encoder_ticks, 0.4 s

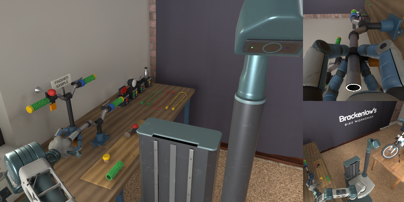R joints 77 32 62 83 73 -24 -83, -365 -571 950, -99 -17 1, 11 -71 -70, 27, tips 0 -23 157, 24 0 157, 0 22 158, -22 0 157. Torso joints 515. Base. Camera 381 168 1570, -83 -38 -42, -41 91 -2
2928,2412,2750,2993,2875,1780,1103,27,0,-23,157,24,0,157,0,22,158,-22,0,157,515,0,0,2048

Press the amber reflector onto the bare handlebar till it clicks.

2935,2469,2671,3167,2791,1590,1136,12,0,-16,154,13,-2,153,2,9,152,-11,-2,152,515,0,0,2048
